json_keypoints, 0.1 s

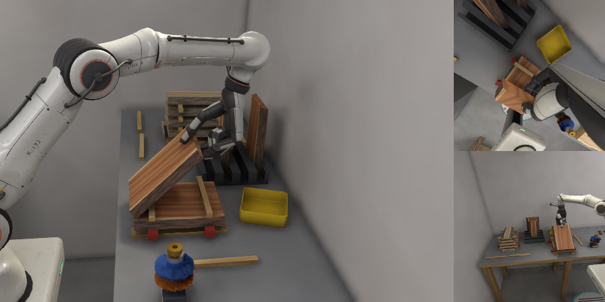R 510 309 228, -82 1 -57, 57 -1 -82, 16, tips 22 48 176, 34 85 177, 9 86 176, -14 61 79, -32 60 72. Base. Camera 355 -755 741, 21 87 -44, 98 -20 8
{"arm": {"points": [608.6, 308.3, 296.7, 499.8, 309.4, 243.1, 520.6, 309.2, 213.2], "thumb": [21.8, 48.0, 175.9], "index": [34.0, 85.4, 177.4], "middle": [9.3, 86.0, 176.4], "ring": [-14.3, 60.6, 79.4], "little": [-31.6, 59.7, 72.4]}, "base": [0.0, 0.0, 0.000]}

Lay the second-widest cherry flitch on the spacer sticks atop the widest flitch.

{"arm": {"points": [621.4, 306.6, 276.0, 516.3, 308.9, 217.1, 528.4, 308.7, 199.5], "thumb": [25.8, 83.3, 161.5], "index": [30.9, 68.3, 171.3], "middle": [7.9, 71.8, 170.2], "ring": [-14.4, 60.6, 79.7], "little": [-31.0, 59.7, 72.5]}, "base": [0.0, 0.2, 0.000]}
